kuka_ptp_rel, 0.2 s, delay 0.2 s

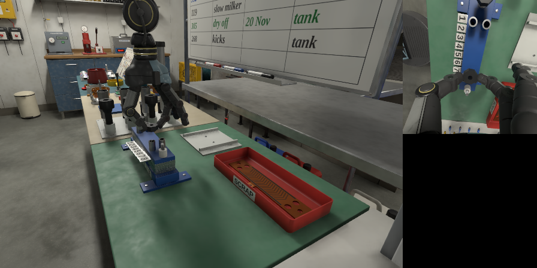R joints -2 55 -8 112 26 15 -25, 640 -43 150, 1 0 -100, 100 -4 1, 28, tips 0 -27 175, 30 99 175, 0 25 177, -30 95 176. Torso joints 748. Base. Camera 386 -614 380, 56 73 -40, 80 -60 1

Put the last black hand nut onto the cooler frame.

PTP_REL {A1 3.75, A2 -0.09, A3 1.23, A4 -0.21, A5 -4.13, A6 0.03, A7 -11.54}
GRIP(14.0)
